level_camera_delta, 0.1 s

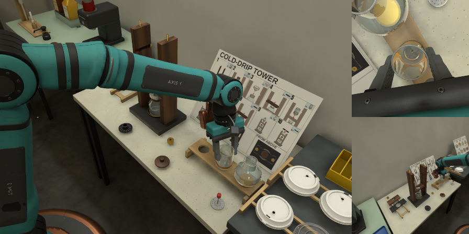R 165 708 614, 11 97 -24, -92 0 -40, 53. Base. Camera 804, 0 67 75, 100 0 0

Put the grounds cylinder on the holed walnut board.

R494471500500502500490 B500500500
